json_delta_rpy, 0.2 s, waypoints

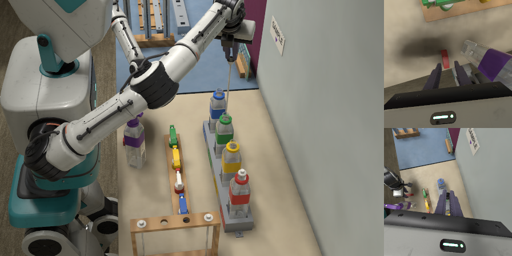R 552 105 467, 19 44 -88, 92 -38 0, 11. L 228 234 62, -21 -18 -96, -5 -98 19, 42. Base. Camera 268 -1012 1241, 11 72 -68, 99 -13 2

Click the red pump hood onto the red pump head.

{"right": {"position": {"x": 0.4, "y": 0.2, "z": -10.5}, "grip": 0.00}, "left": {"position": {"x": -0.3, "y": 0.2, "z": 0.1}}, "base": {"forward": -0.1, "left": 0.0, "turn_left": 0.0}}
